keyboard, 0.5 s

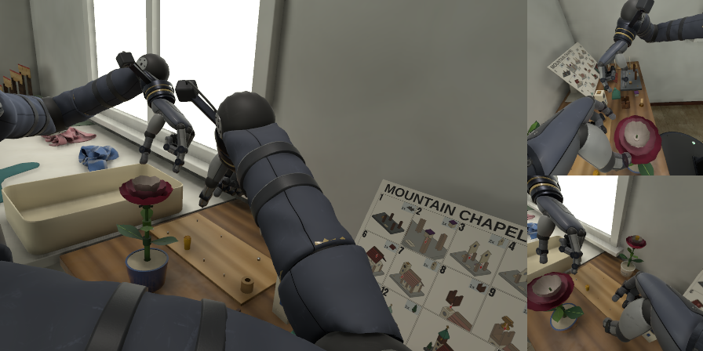R -65 252 553, -42 89 18, 40 0 92, 18, tips 15 23 124, 15 70 126, 6 44 74, -10 40 66, -21 39 59. L -185 234 652, -18 88 -43, -92 0 38, 43, tips 15 -7 124, 15 -86 126, 7 -44 68, -10 -42 59, -21 -40 55. Camera 503, 4 35 94, 99 -11 0

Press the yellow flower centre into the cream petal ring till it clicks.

L> d25 f87 w58 x1 middle 0 1 4 ring 0 0 4 little 0 0 1
